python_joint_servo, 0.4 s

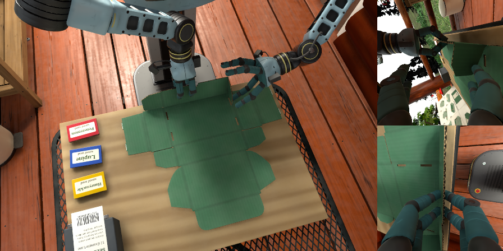R joints 121 14 -123 132 -101 59 116, 340 -36 789, 31 0 -95, -95 -2 -31, 0, tips 19 -3 130, 19 9 130, -19 8 130, -19 -4 130. L joints 86 77 -117 122 -5 34 45, 381 96 848, 11 -97 -23, 32 25 -91, 112, tips 18 66 131, 19 -66 131, -19 -66 131, -19 65 131. Torso joints 566. Base. Camera 773 -133 1560, -39 10 -92, 24 97 0
right.servo_j([2.115, 0.243, -2.155, 2.306, -1.764, 1.031, 2.027])
right.gripper.move(0.000)
right.move_thumb(0.019, -0.003, 0.130)
right.move_index(0.019, 0.009, 0.130)
right.move_middle(-0.019, 0.008, 0.130)
right.move_ring(-0.019, -0.004, 0.130)
left.servo_j([1.506, 1.336, -2.036, 2.122, -0.083, 0.600, 0.781])
left.gripper.move(0.112)
left.move_thumb(0.018, 0.066, 0.131)
left.move_index(0.019, -0.066, 0.131)
left.move_middle(-0.019, -0.066, 0.131)
left.move_ring(-0.019, 0.065, 0.131)
torso.move(0.566)
base.move(0.000, 0.000, 0.000)

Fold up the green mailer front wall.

right.servo_j([2.145, 0.336, -2.147, 2.360, -1.775, 0.996, 2.012])
right.move_thumb(0.019, 0.020, 0.115)
right.move_index(0.019, -0.029, 0.099)
right.move_middle(-0.019, -0.029, 0.101)
right.move_ring(-0.019, 0.031, 0.101)
left.servo_j([1.585, 1.172, -1.995, 1.727, -0.057, 0.932, 1.033])
left.gripper.move(0.079)
left.move_thumb(0.018, 0.044, 0.131)
left.move_index(0.019, -0.047, 0.132)
left.move_middle(-0.019, -0.046, 0.131)
left.move_ring(-0.019, 0.046, 0.132)
